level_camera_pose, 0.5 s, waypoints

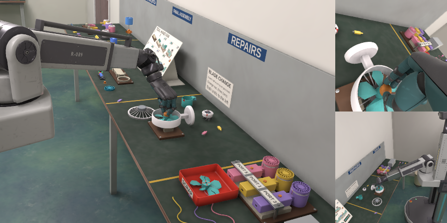R 41 621 1271, 1 100 1, 81 0 -59, 12, tips 13 33 121, 23 59 122, 6 61 122, -8 30 71, -17 31 63. Base. Camera 712, 3 44 90, 100 -7 0
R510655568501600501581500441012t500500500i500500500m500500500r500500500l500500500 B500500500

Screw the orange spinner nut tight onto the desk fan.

R510656568500600500524500403000t504504499i500498500m500498499r500500498l501500500
